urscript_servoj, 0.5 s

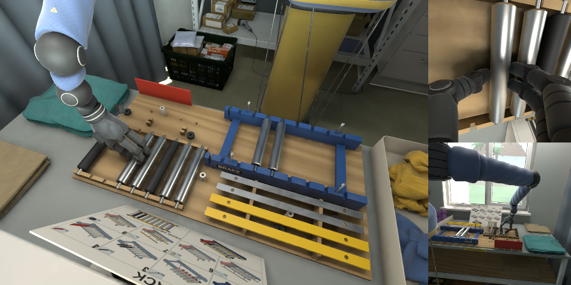R joints 90 58 -123 74 -49 26 25, 791 -575 41, 3 33 -94, 7 94 33, 27, tips 0 -25 176, 15 24 178, -15 24 178. Torso joints 822. Base. Camera 1105 -225 653, -57 -14 -81, -24 97 0
servoj([1.5695, 1.0096, -2.1487, 1.2834, -0.8568, 0.4581, 0.4384])
rq_move(210)
set_thumb([0.000, -0.025, 0.176])
set_index([0.015, 0.024, 0.178])
set_middle([-0.015, 0.024, 0.178])
set_torso([0.822])
set_base([0.000, 0.000, 0.0000])

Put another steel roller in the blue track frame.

servoj([1.6177, 1.0343, -2.1364, 1.3293, -0.9078, 0.4447, 0.4441])
rq_move(237)
set_thumb([0.000, -0.004, 0.168])
set_index([0.015, 0.007, 0.172])
set_middle([-0.015, 0.006, 0.172])
set_base([0.000, 0.000, 0.0001])
